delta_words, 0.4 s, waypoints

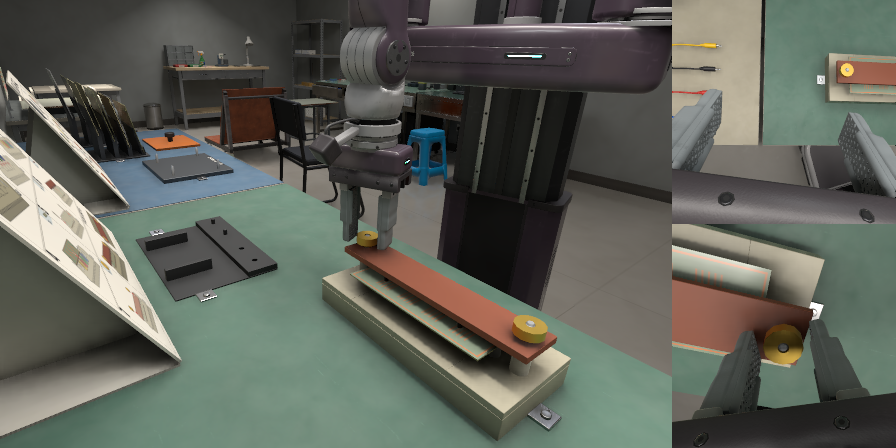R 46 230 506, 0 100 0, -87 0 49, 41. L 392 -27 262, -51 82 -28, -47 0 88, 94. Base. Camera 324, 1 39 92, 100 -2 0

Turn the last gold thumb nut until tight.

R right 0 ccw 49 L right 0 B500500500
